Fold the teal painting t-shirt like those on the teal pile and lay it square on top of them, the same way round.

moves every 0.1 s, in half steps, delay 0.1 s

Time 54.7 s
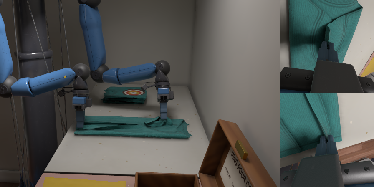C520 R438651545498597476494476403005e360608555 L528647558503586450495450414003e452608613

R500506502 L501522506494500499500
hold
hold
hold
R500500500
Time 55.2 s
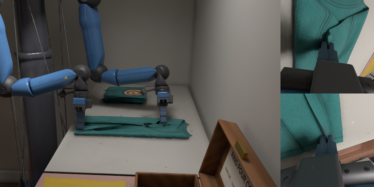C520 R438652545498597476494476403005e360608555 L529650559503585448495448415003e451608614

hold
R500500500500500500510 L500498500500500502516
R499498494 L499496494
R500496490500500500520 L500492488500500500531
R500496490 L498490486
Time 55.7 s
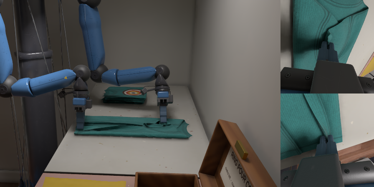C520 R438651544498597476494476403008e360608555 L528649558503585448495448415014e451608613

R500496490500500500526 L498490486500500500536
R500498490 L498490486
R500498490 L500490486
R499498494
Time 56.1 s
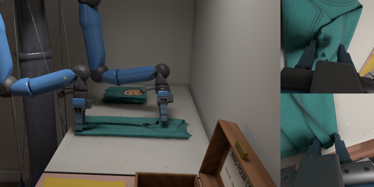C520 R438651541498597476494476403034e360608555 L528647554503585448495448415050e452608613

hold
L498500500
hold
hold
hold
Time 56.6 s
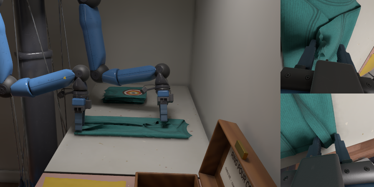C520 R438651541498597476494476403034e360608555 L528647554503585448495448415050e452608613

hold
R500500500506500499500 L496504497514502500500
R500500500513500498500 L495508495531502499500
R500502498516500499500 L493508493536500500500
R500502498516500499500 L493508493536500500500
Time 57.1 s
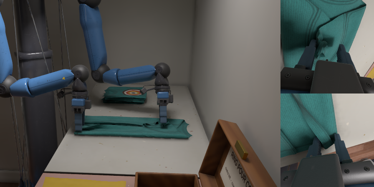C520 R438651541499599483494483402034e360608554 L527649553503593464494464407050e455607610

R500500498516500499500 L493508495536500500500
R498500500516500499500 L492506497535500500500
R500500500516500499500 L492506497535500500500
R500502500516500499500 L492506497535500500500
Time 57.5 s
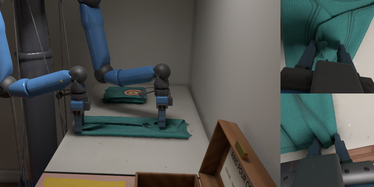C520 R438651541500600496494496400034e360608554 L526650552503600491494491401050e460606603

R499502504516500501500 L493502503532500502500
R501502508518500499500 L494498513528500503500
R500500510518500499500 L495496517526500503500
R500500512518500499500 L494496521524500502500
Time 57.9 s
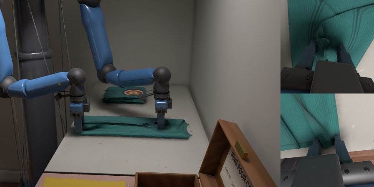C520 R438652542500600510494510401034e361608553 L524650554502599513494514401050e463604598

R501500518512500500500 L495498528516500503500
R500500522506500499500 L500500535
R502498525504500499500 L502500537502500500500
R502498525504500501500 L502500537
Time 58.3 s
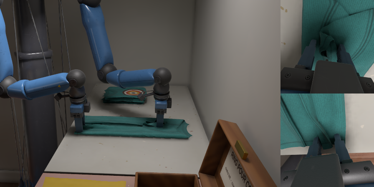C520 R438652547501599517494517402034e361608553 L524650561501598521494521402050e462605599

R500500524504500501500 L502500537502500500500
R500500524504500499500 L501500539
R502500525504500499500 L504500537498500500500
R501500527 L506500538496500499500
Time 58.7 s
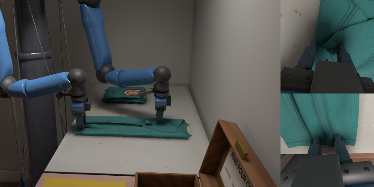C520 R438652552501598520494520402034e360608554 L525650569501598521494521402050e460606603

R501500529 L506502538496500499500
R501500529 L506500538494500499500
R501500529 L504502537494500501500
R499498526 L504498535494500501500
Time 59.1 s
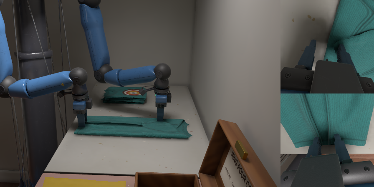C520 R439652559501598520494520402034e360608554 L526651578501599516494516402050e457607607

R499484518498500500500 L505484529492500501500
R500470510494500501500 L504470521490500500500
R501462504494500501500 L505464517488500500500
R501464504494500501500 L503466515488500500500
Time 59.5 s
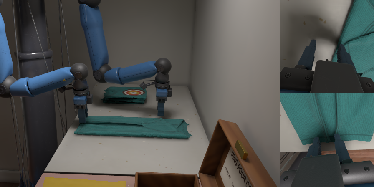C520 R439646561501599517494517402034e361608554 L527645583501600508494508401050e456607610

R500478502 L503478509
hold
hold
R500500500
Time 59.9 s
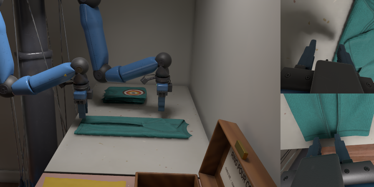C520 R439643562501599515494515401034e362608555 L528643584500600505494505400050e457607610

R502500500 L500500500500502500500
R509500497500496498500 L500500500500506500500
R517500493498490498500 L500500498500512500500
R524500488496488497500 L503500496500518500500
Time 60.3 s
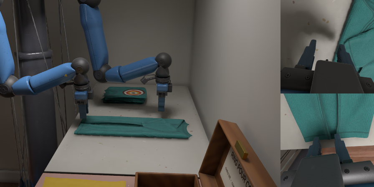C520 R441644561501599514498514401034e364608554 L528643584501600505489505401050e457607610

R529500485496486497500 L505500497500522498500
R533500484496484497500 L505500495500524498500
R537500484496482497500 L503500494502526498500
R540500483497480495500 L505500495502528498500
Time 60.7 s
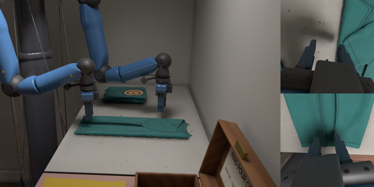C520 R448644557501599512510512401034e371607554 L529643583503600506471506404050e457607610

R542498481495478495500 L505500495502530498500
R544498481495478495500 L505500495500532498500
R546500480495478495516 L505500495500534498500
R549500478495476495500 L505502493502534498500
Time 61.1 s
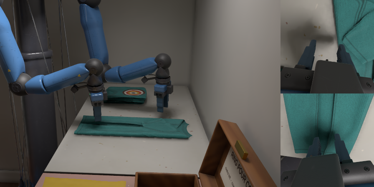C520 R458644553503600509527508404034e379605553 L530643582506600506449508414050e457607610

R550500478495474495500 L505502493502536498500
R551500476495474495500 L505500493502536498500
R553498477493476495500 L505500493502536498500
R552498479493476493500 L505500493500538498500
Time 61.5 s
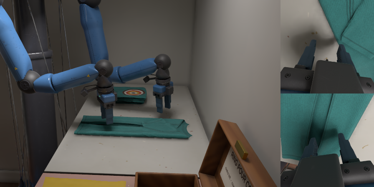C520 R469644548505600505546502411050e389601552 L531643580508599506427510432050e457607609

R550500478495474493500 L505500493500538498500
R551500476495474495500 L505500493502536498500
R551500476495476495500 L506502491502536498500
R549500478495476495500 L506502491500536498500
